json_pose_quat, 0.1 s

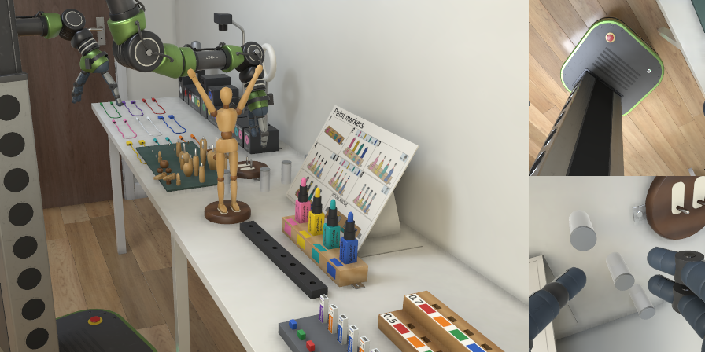R 553 -252 166, 23 16 -96, 36 90 24, 45, tips 0 -32 146, 12 30 147, -12 31 147. L 236 160 243, 0 0 -100, 57 -82 0, 126, tips 0 75 145, 12 -74 147, -12 -74 147. Base. Camera -569 -1673 697, 59 73 -34, 78 -62 1
{"right": {"position": [0.553, -0.252, 0.166], "rotation": [0.098, 0.196, 0.970, 0.104], "gripper": 0.045, "thumb": [0.000, -0.032, 0.146], "index": [0.012, 0.030, 0.147], "middle": [-0.012, 0.031, 0.147]}, "left": {"position": [0.236, 0.160, 0.243], "rotation": [0.002, -0.954, -0.300, 0.001], "gripper": 0.126, "thumb": [0.000, 0.075, 0.145], "index": [0.012, -0.074, 0.147], "middle": [-0.012, -0.074, 0.147]}, "base": [0.000, 0.000, 0.000]}

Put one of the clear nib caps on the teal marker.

{"right": {"position": [0.554, -0.259, 0.155], "rotation": [0.064, 0.038, 0.994, 0.078], "index": [0.012, 0.030, 0.146]}}
